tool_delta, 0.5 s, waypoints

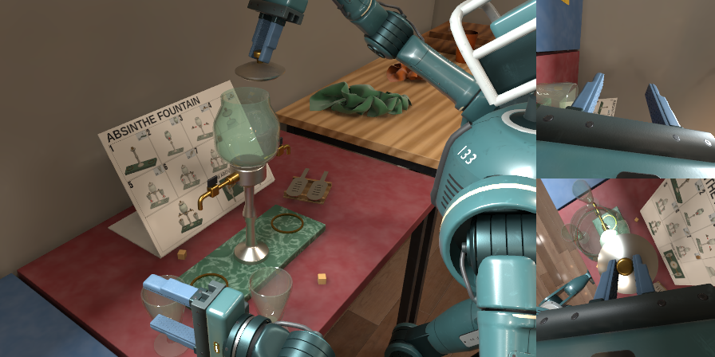R -19 273 932, -35 90 -26, -61 0 79, 22. L -151 470 474, -89 -1 46, 1 -100 0, 62. Base. Camera 709, -1 51 86, 100 1 0

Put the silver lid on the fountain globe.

R527481508500500500479 L500500500500500500500 B500500500
